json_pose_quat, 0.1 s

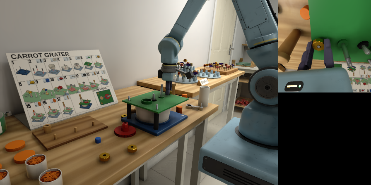R 421 25 107, 0 0 -100, -32 95 0, 25. Camera -3 691 328, 64 -72 -28, -75 -67 2
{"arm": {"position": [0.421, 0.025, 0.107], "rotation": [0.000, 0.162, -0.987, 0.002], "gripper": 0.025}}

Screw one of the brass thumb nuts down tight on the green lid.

{"arm": {"position": [0.427, 0.026, 0.107], "rotation": [-0.003, -0.077, -0.997, 0.004], "gripper": 0.017}}
